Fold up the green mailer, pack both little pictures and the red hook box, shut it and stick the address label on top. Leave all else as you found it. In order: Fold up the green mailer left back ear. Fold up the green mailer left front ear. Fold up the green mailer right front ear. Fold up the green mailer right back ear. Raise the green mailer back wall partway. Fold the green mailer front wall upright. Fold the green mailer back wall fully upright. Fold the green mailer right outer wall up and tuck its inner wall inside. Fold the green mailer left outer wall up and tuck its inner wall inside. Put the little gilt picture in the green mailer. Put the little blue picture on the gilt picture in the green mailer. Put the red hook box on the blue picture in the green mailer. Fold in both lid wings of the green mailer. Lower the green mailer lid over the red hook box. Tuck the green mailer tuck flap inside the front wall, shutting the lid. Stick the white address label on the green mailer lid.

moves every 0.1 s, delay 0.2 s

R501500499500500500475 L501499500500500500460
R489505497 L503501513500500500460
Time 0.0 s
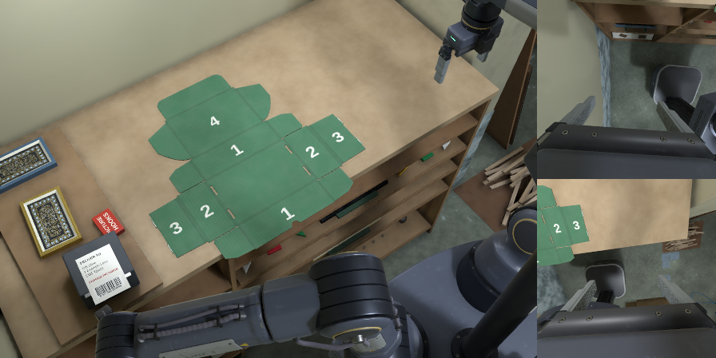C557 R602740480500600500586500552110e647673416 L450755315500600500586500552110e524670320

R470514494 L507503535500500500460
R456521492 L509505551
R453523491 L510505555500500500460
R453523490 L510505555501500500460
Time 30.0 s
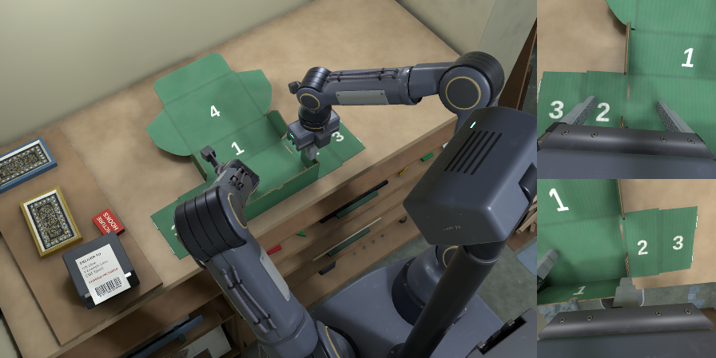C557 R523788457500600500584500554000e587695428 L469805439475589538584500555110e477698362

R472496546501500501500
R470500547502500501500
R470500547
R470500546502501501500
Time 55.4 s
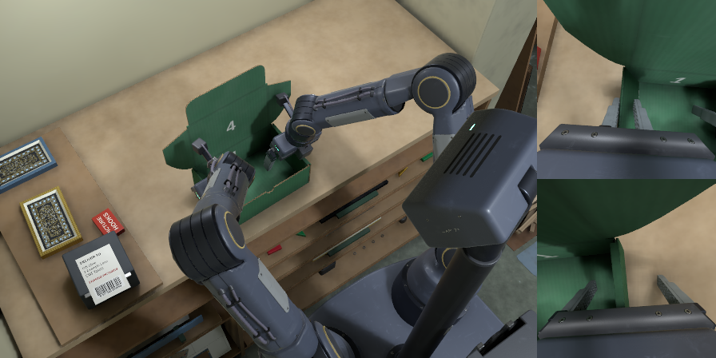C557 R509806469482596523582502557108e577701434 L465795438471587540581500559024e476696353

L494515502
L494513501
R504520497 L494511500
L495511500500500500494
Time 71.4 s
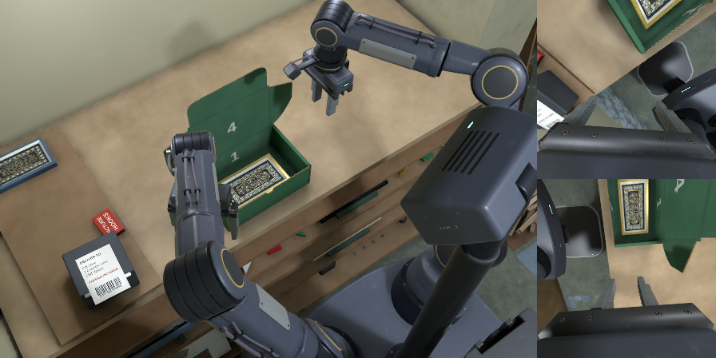C557 R528752464500600500442500581038e601699435 L466774396502598480600496491105e477692334

hold
hold
L501499499500500500500
B500501498
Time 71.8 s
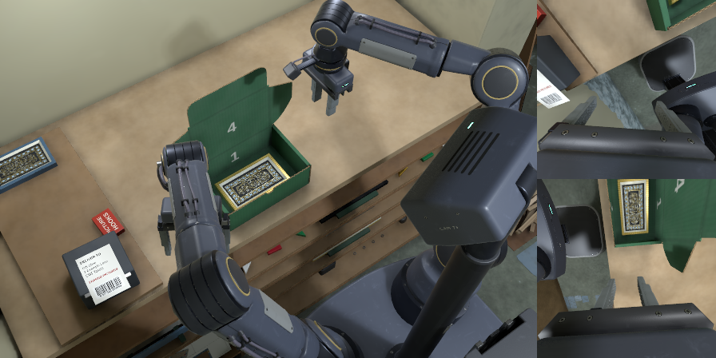C557 R528752464500600500442500581038e601699435 L463773388501596474600500503105e479692331

B499503492
B498507482
B497511471
B497515461
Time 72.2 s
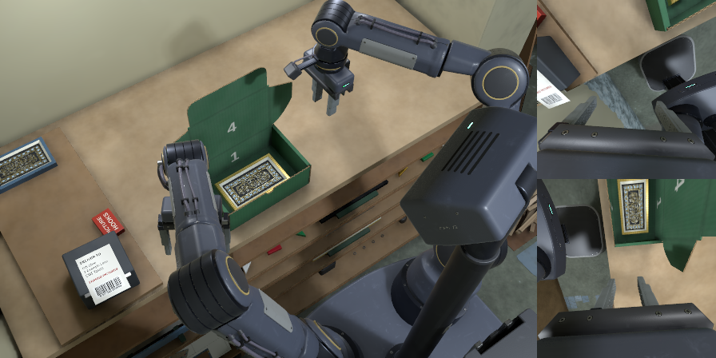C557 R529752464500600500443500582038e602699434 L463773388501596473600500502105e479692331

B496519453
B495522446
B495524438
B495527431
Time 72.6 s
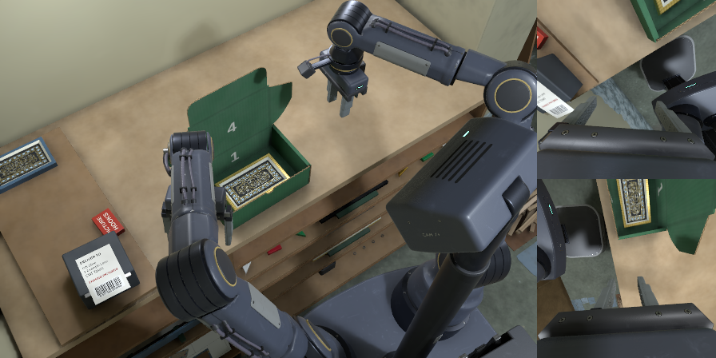C557 R539752463500600500453500588038e608699422 L464773396498596473599500490105e471692338

B494529425
B494531422
B494532418
B494533416
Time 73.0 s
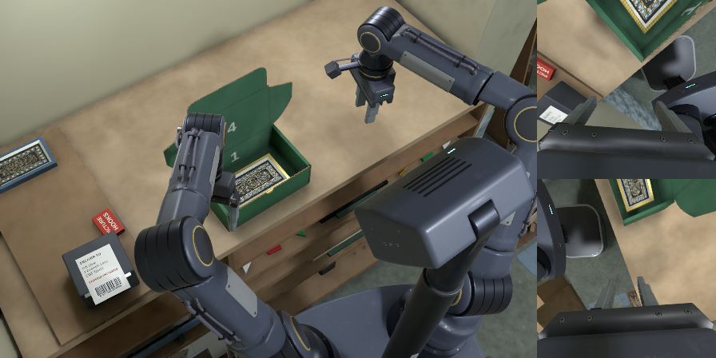C557 R552752458500600500469500595038e613699408 L467773406493596474596500473105e465692346

B494532417
B494533415
B494532418
B494530423
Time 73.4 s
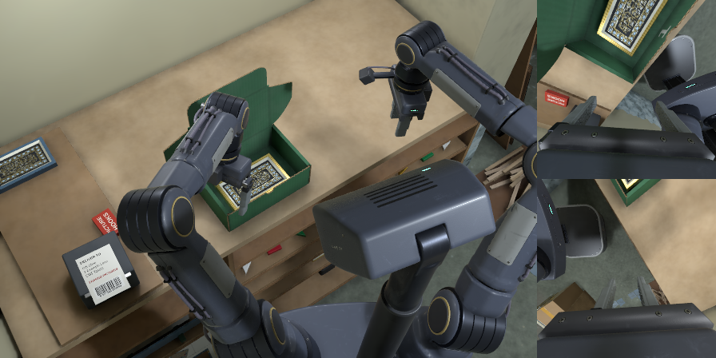C557 R569752449500600500493500600038e616699386 L473773418487596477587500450105e457692361

B494528428
B495526433
B495525438
B496521447
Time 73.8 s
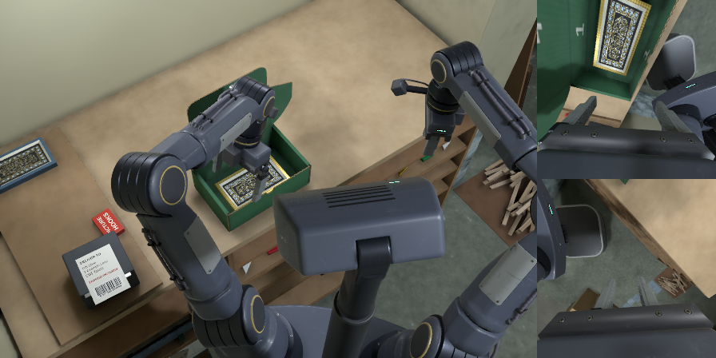C557 R582752436500600500516500599038e614699364 L482773428482596480573499432105e454692377

B496519453
B497514462
B497511472
B498507482
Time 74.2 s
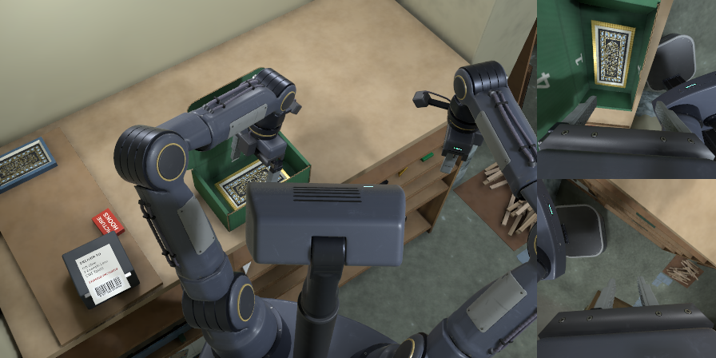C557 R590752426500600500532500595038e609699350 L490773435479596483561499421105e453692388

B499503492
hold
hold
hold
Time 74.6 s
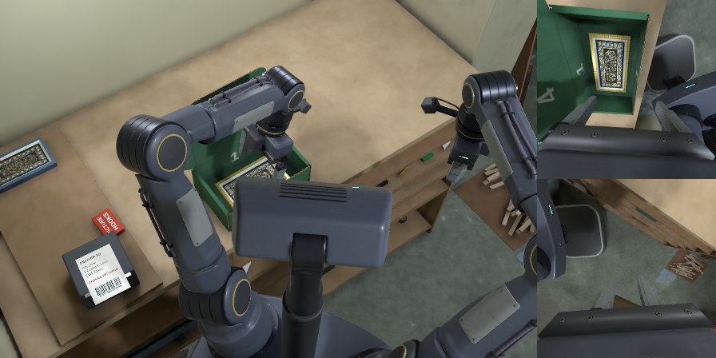C557 R592752422500600500538500593038e607699345 L493773436478596485556499417105e453692392

hold
L479501489
L458504479
L446504473
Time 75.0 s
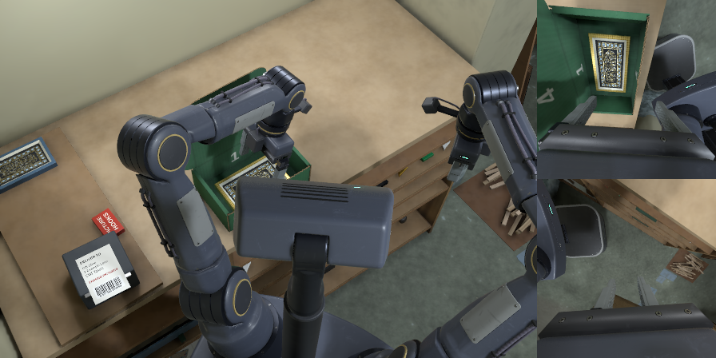C557 R593752422500600500538500593038e607699345 L493773436478596485556499417105e453692392

L447504474
L449504475
L449505474
L449504474
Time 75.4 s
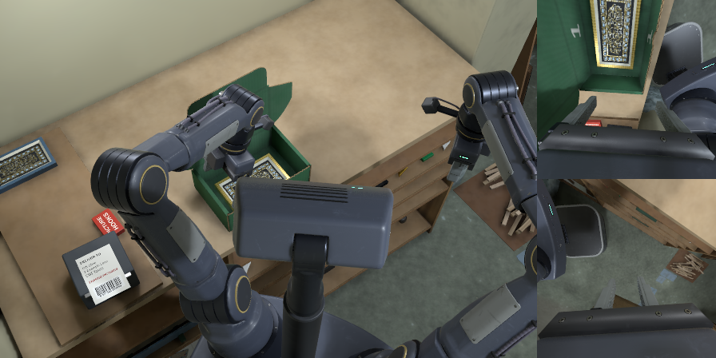C557 R592752422500600500538500593038e607699345 L470775426479597485556499417105e447689374

L448504474
L448504476
L447505479
L446504488
